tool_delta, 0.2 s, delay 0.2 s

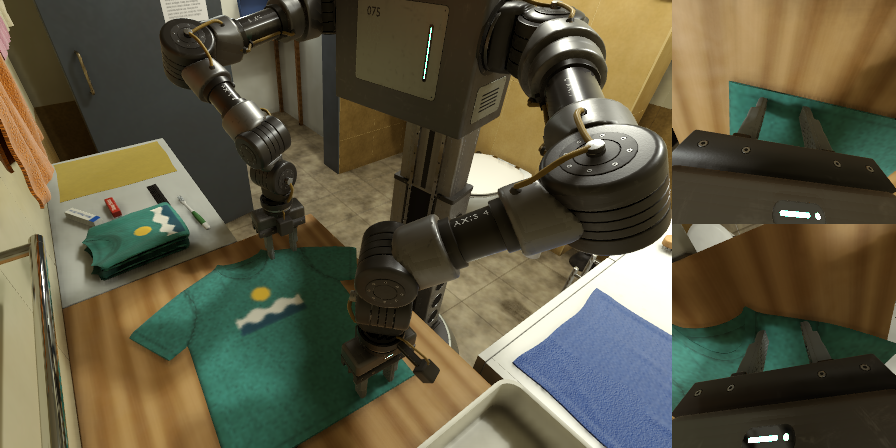R -126 609 679, 0 100 0, 86 0 51, 46. L 69 610 346, 1 100 0, -86 1 -51, 46. Base. Camera 1513, 0 62 79, 100 0 0

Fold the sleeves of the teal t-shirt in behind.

R500500506500500500500 L500500506500500501500 B500500500
